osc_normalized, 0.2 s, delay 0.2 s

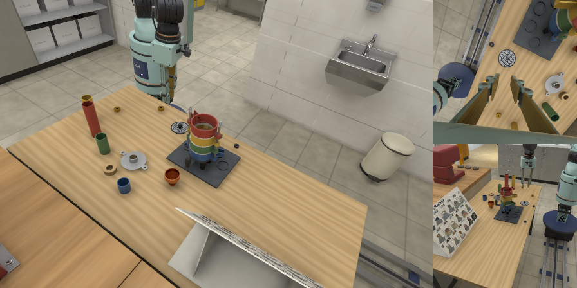R 453 511 173, 1 -3 -100, 95 31 0, 36. Base. Camera 1126 1112 774, -64 -32 -70, -54 83 11

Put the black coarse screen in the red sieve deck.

[-0.022, 0.077, -0.081, 0.013, -0.001, 0.010, 0.59, 0.000, 0.000, 0.000]
